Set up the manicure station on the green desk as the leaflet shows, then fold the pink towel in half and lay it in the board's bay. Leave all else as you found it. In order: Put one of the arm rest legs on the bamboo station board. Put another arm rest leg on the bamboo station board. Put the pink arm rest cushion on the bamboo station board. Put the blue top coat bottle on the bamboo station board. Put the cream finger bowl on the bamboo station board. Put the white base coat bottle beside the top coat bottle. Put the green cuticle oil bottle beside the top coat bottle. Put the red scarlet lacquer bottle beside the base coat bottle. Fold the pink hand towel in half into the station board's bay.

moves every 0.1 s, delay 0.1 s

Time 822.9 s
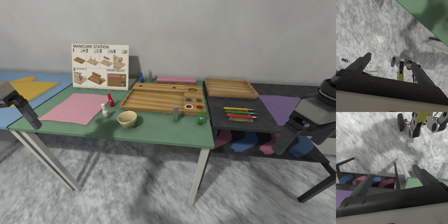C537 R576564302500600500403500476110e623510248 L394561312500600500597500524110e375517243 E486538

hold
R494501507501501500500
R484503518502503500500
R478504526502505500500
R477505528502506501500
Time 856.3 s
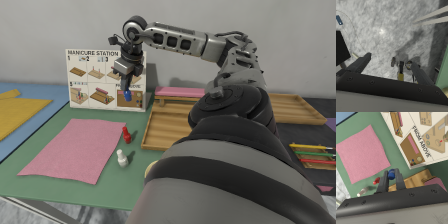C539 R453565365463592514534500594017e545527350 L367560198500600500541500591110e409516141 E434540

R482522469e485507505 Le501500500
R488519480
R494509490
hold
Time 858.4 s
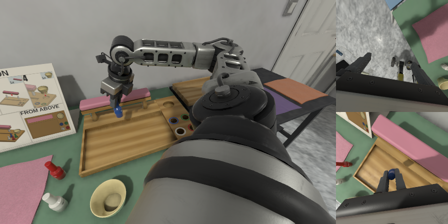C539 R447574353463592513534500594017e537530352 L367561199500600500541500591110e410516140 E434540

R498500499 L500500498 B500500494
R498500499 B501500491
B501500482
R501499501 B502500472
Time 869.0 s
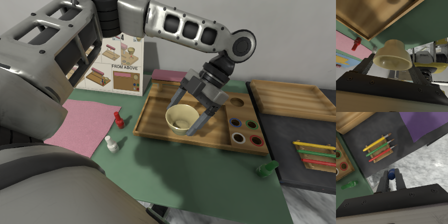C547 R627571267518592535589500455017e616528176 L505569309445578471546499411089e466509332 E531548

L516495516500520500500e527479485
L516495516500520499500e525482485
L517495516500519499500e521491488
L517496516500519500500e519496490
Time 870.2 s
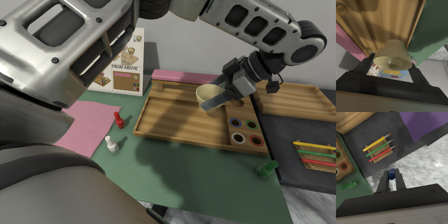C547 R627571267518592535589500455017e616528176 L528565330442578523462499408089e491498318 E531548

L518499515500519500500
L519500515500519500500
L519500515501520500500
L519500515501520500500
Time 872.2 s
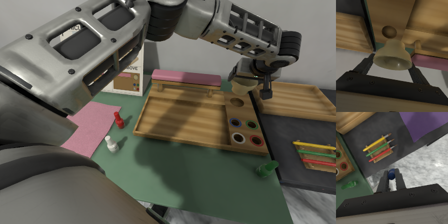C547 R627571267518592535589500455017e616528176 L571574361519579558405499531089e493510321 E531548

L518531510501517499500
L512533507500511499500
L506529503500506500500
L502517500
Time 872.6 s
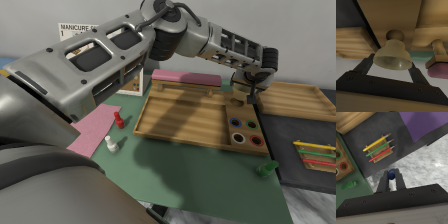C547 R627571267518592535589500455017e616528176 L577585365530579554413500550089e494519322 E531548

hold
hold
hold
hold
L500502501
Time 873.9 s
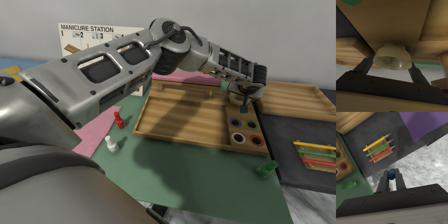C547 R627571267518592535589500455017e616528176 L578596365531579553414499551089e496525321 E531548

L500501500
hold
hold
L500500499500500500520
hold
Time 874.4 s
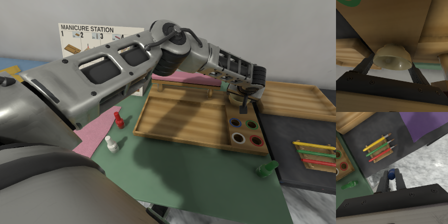C547 R627571267518592535589500455017e616528176 L578597365531579553414499551089e496526321 E531548

L500500500
hold
L500498500
L499485500
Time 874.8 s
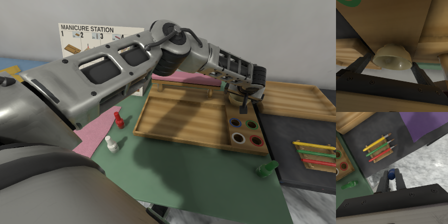C547 R627571267518592535589500455017e616528176 L578597365531579553414499551109e496526321 E531548

R498500502 L498470499499500500500
R490500511 L492458497498499501500
R480501522 L485453494497497502500
R472501531 L476455490494495503500e479463506
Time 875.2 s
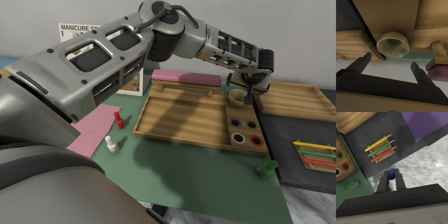C547 R624571270518592535589500455017e616529178 L576583364530580552414500550109e492519323 E531548

R466502537 L468460486492494504500
R464503540 L460466483491493505500
R463503541 L455472481489493505460
R463503541 L452479479488492505460
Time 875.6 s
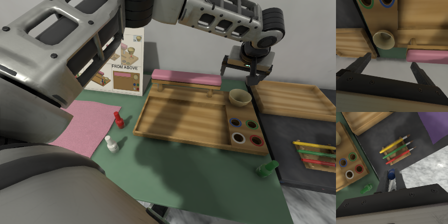C547 R609572286518592535589500455017e620536196 L561566358521587545409500543109e481504326 E531548

R463503540 L450484478488491506460e464482505
R464504540 L448488477487491506466e463484503
R464505540 L448491477486491505500e461489503
R463505540 L447494476486491505500e459495503
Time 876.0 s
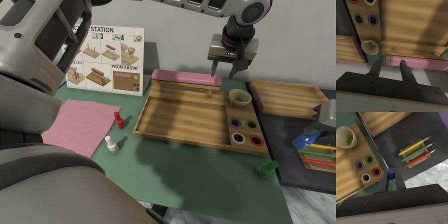C547 R592574306518592535589500455017e616542226 L537559347509596528404500529046e461495328 E531548

R463506540 L447496476486490504500e458498502
R464507540 L447499475486490504500e457501500
R464508539 L447501475486491503500e456504498
R465511538 L448503475485491503500
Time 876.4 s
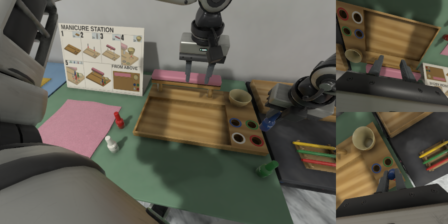C547 R578577321518592534589500455017e608544241 L517558338503599512402500518046e447494329 E531548

R468514535 L448505476485490502500
R478518525 L449507476486490502500
R489518513 L449508475486491502500
R497512504 L450509475485491501500e451521483
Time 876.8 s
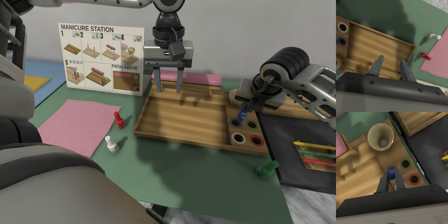C547 R566585334518592535589500455017e596546256 L492560326500599489400501502046e420502325 E531548

L450511475485491500500e451524478
L450514476486491500500
R500500500 L452516476486491500500
L453519477487492500500
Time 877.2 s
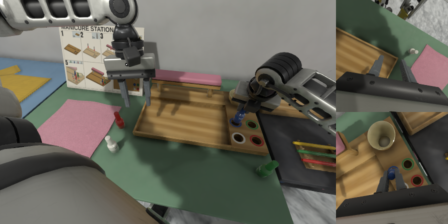C547 R565585334518592535589500455017e596547256 L474565317504596472400501491046e404511317 E531548

L454522478487492499500
L458528479488492499500
L463532481489493499500
L474531487493496499500
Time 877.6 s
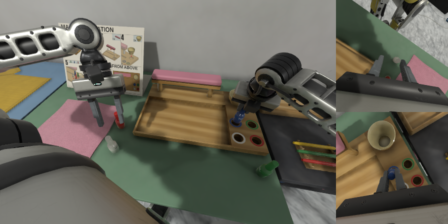C547 R565586334518592535589500455017e596547256 L455575308510589456402501479046e388528300 E531548

L486526493496498500500
L494515498
L498505500
hold
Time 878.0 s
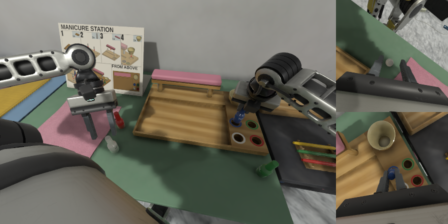C547 R565586334518592535589500455017e595547256 L450584305512586451403500476046e383533291 E531548

hold
R500502500 L501512500
R500505500 L501523500e501491505
R500508500 L501526500
R500509500 L501523500501500500460
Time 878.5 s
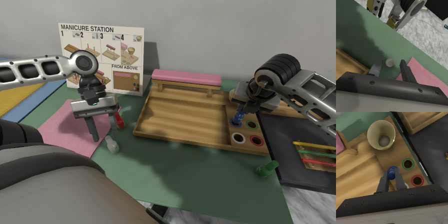C547 R565587334518592535589500455017e595547256 L450589305512586451403500476046e384531292 E531548

R500511500 L500514500501499500460
R500511500 L500504500500499500468
R500509500
R500506500500500500523
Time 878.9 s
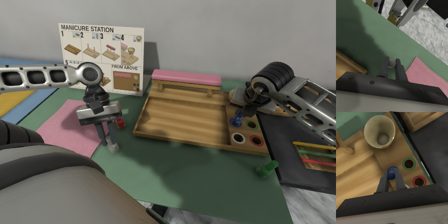C547 R565591334518592535589500455017e595549255 L450595305512587451403500475017e384530294 E531548

R500503500
hold
hold
R500498500
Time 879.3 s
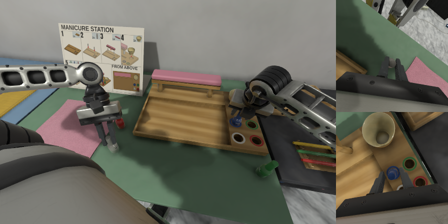C547 R565593334518592535589500455040e595550255 L450595305512587451403500475017e384530294 E531548

R500486500
R500474497499500500500 L500499500
R502470484496497501500 L500489500
R504473468493495503506 L504478500
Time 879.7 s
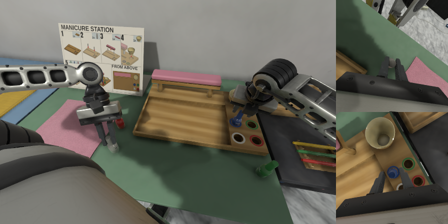C547 R565587334518592535589500455040e596547256 L450595305512587451403500475017e384530294 E531548

R506480456490493505500 L518475501500499500500
R507488449488492505500 L533478502500498500500
R508496445487491505500e523495471 L544483503500497500500
R507502444486491505500e523489470 L549487504500497499500
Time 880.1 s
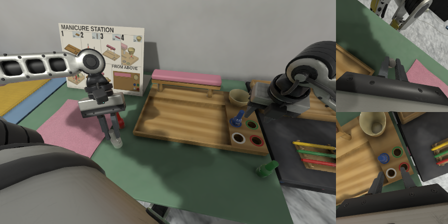C547 R568578316510597524593500464046e604544248 L458586305513587452403500474017e387528299 E531548

R507507445486491504500e520490470 L552490504500497499500
R507512449487492504500e517495469 L552491504500496499500
R506517461490494503500e512495476 L553493504500496500500
R503518475493496502500e507498484 L553495505500496499500
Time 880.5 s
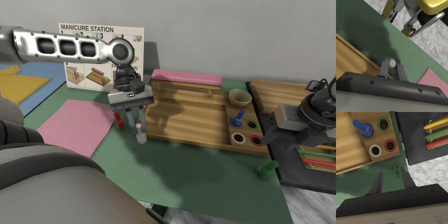C547 R571580293502600506597500476046e613541234 L479581307515587453405500470017e402520317 E531548

R501511489 L553496505500496499500
R500504496 L553496505500496499500
R500501499 L553497504500496500500
L553498505500496500500e550494515
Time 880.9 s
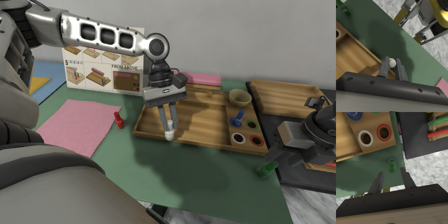C547 R572585287500600500598500480046e615540230 L505579309518587453407500464017e428514331 E531548

L553499505500496499500e549495511
L553500505501496499500e548497507
L553500505501496499500e548501504
L553501505500496499500e548503501
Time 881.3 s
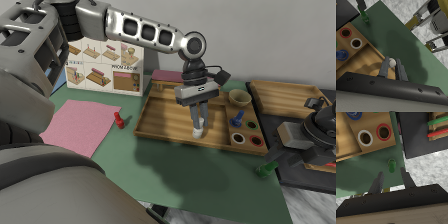C547 R572586287500600500598500480046e615540230 L525578310520587454408500460017e444513334 E531548

L553503505500496499500e547505498
L552504505501496500500e549506494
L550507505501496500500e546510492
L546510504500496499500e541511490
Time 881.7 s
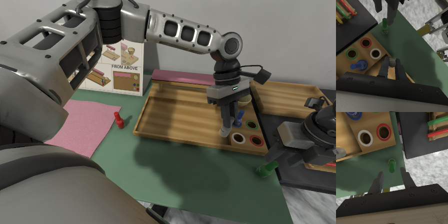C547 R572585287500600500598500480046e615540230 L548579312522587455411500455017e466515333 E531548

L531514504500497499500
L516517503
L506511503
hold
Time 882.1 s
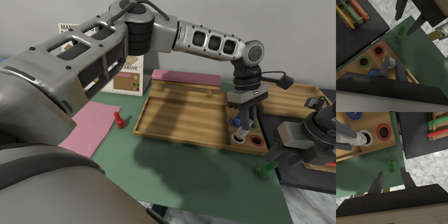C547 R572585287500600500598500480046e615540230 L562585313524587456413500452017e479521330 E531548

L500500501
hold
R500502500 L499501500
R500511500 L499503500
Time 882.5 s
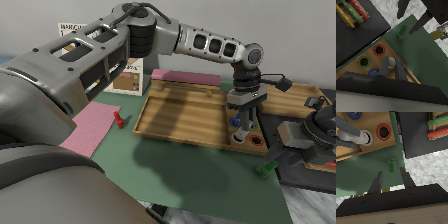C547 R572585287500600500598500480046e615540230 L563586313524587456413500451017e480521330 E531548

R499521499 L500506500
R499524499 L501508501
R500521500500500499460 L500509500
R500513500500500500460 L500510500
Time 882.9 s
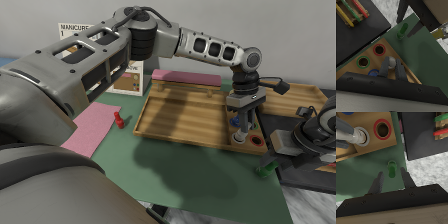C547 R571594287500600500598500480046e614544229 L563588314524587456413500451017e480522330 E531548

R500505500500500500460 L500510500
R500500500500500500483 L500508500
L500507500500500499523
hold
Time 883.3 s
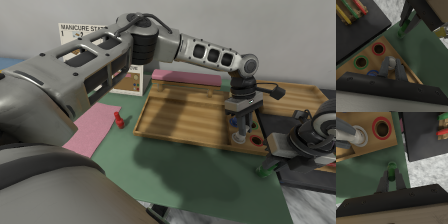C547 R571596287500600500598500480017e614545229 L563592313525587456413500451017e480525330 E531548

hold
hold
L500498500
L500486500
R501498500 L497474501500499501500e496481501
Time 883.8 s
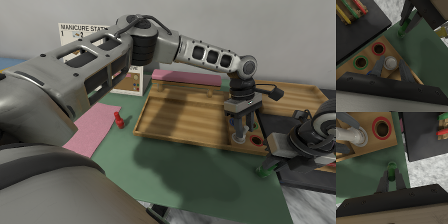C547 R571596287500600500598500480017e614545229 L563593313525586456413501451040e480525330 E531548

R501487501 L485469503501497501500
R501474504 L472471505501494501500
R502468518 L460477507502492501500
R506470533 L453484508502491502506e450477506
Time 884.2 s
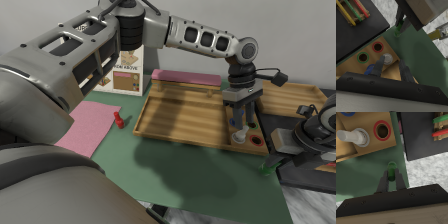C547 R572590287500600500598500480017e614543230 L556581315526587459415501447040e472516332 E531548

R508477543 L450490509502490503500
R509484548 L449493509502490503500
R510491551 L448496509503490503500
R511496552 L448498510503490503500e448492492
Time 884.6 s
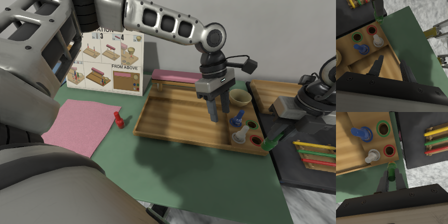C547 R575580304500600499598500480017e609537243 L535575318529589466424501435046e449508334 E531548

R511503551 L448499510502490503500e448493488
R510510547 L448500509502490503500
R507517532 L448501509502490503500
R504520516 L448502509502490504500
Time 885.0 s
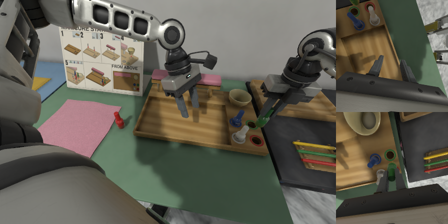C547 R579581326499600499598500480017e598534257 L513574322531592474435501424046e426506329 E531548

R502515506 L448503509502489504500
L447504510502489504500
L447505510502490504500
L447507509501490504500
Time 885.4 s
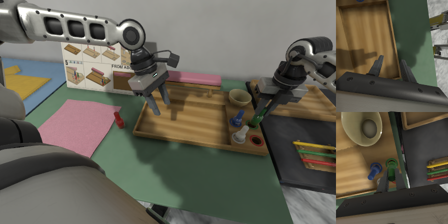C547 R580586330500600500598500480017e594536260 L490575326531594482448501415046e404514318 E531548

L447508509501490504500
L447508510502490504500
L448510510501490505500
L451513509501491505500
